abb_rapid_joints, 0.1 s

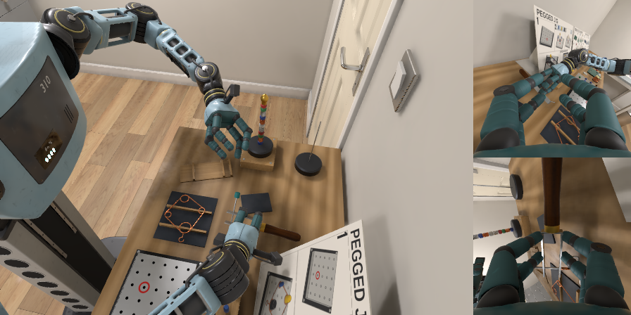R joints 31 44 -49 100 -95 46 -44, 495 -57 50, 25 76 -60, -19 -57 -80, 24, tips 18 -20 130, 19 20 130, -19 20 130, -19 -21 130. L joints 49 67 -68 119 -38 23 -143, 455 63 191, 30 -93 -23, -84 -37 41, 24, tips 18 20 131, 19 -20 131, -19 -20 131, -19 20 131. Torso joints 705. Base. Camera 457 -400 699, 1 65 -76, 100 0 1
T_ROB_R: MoveAbsJ [31.1,43.8,-49.4,100.4,-95.2,46.0,-44.1], vmax, fine, tool0;
T_ROB_R: g_MoveTo 24.4;
T_ROB_R: Set_thumb [18.3,-20.4,130.3];
T_ROB_R: Set_index [18.6,20.2,130.4];
T_ROB_R: Set_middle [-18.6,19.8,130.2];
T_ROB_R: Set_ring [-18.6,-20.8,130.4];
T_ROB_L: MoveAbsJ [48.6,67.4,-68.4,118.7,-38.3,22.7,-142.9], vmax, fine, tool0;
T_ROB_L: g_MoveTo 24.3;
T_ROB_L: Set_thumb [18.5,20.2,131.5];
T_ROB_L: Set_index [18.6,-20.3,131.1];
T_ROB_L: Set_middle [-18.6,-20.0,130.6];
T_ROB_L: Set_ring [-18.6,19.5,130.6];
Set_torso [704.7];
Set_base [0.0,0.0,0.0];

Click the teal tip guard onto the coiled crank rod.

T_ROB_R: MoveAbsJ [40.3,39.1,-55.6,98.1,-104.3,56.9,-36.3], vmax, fine, tool0;
T_ROB_R: g_MoveTo 9.6;
T_ROB_R: Set_thumb [18.2,5.7,118.2];
T_ROB_R: Set_index [19.6,-20.6,105.5];
T_ROB_R: Set_middle [-17.6,-20.3,106.2];
T_ROB_R: Set_ring [-17.6,21.6,102.4];
T_ROB_L: MoveAbsJ [47.4,68.5,-67.0,119.3,-36.9,23.6,-144.3], vmax, fine, tool0;
T_ROB_L: Set_index [18.6,-20.3,131.0];
T_ROB_L: Set_middle [-18.6,-20.1,130.3];
T_ROB_L: Set_ring [-18.6,19.6,130.3];
Set_base [-0.1,0.1,0.0];
